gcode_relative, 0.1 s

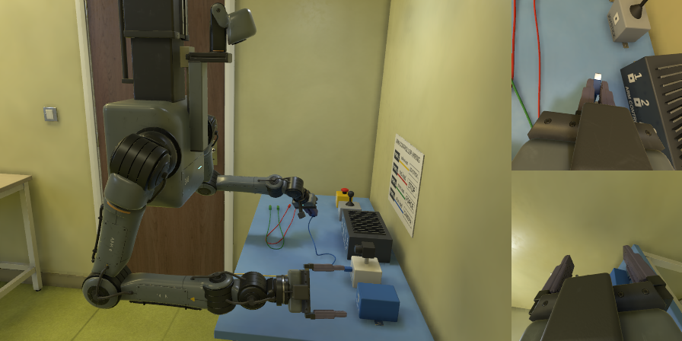R 497 -198 202, 99 10 3, 8 -45 -89, 94. L 455 584 95, 41 57 -71, 90 -37 23, 14. Base. Camera 388 -1035 720, -11 96 -27, 99 12 2

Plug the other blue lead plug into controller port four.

T2 G91 G1 X3.7 Y-12.0 Z4.5 A2.0 B-0.3 C-6.1 S7.0
